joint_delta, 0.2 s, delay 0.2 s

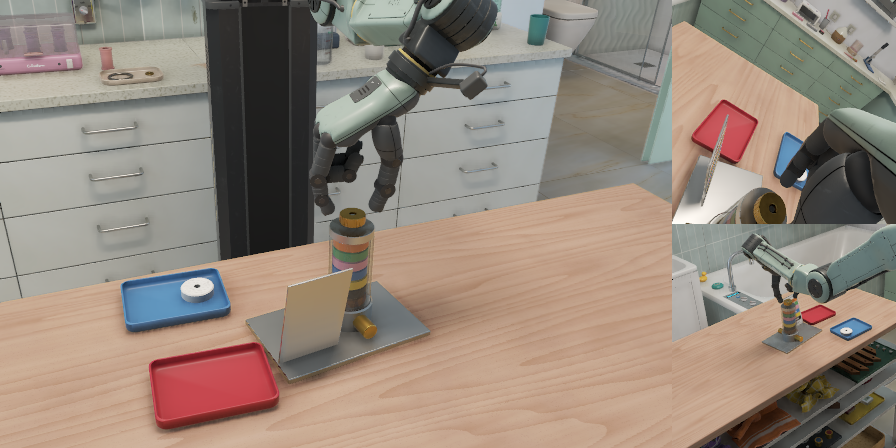R joints -7 47 56 -38 -107 92, 750 -45 1043, 0 0 -100, -8 -100 0, 26, tips 19 24 149, 19 88 150, 8 52 90, -14 48 79. Torso joints 769. Camera 1489 -292 1438, -84 26 -48, 28 96 3

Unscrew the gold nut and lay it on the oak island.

R501522429511508571501t500500500i500500500m500500500r500500500
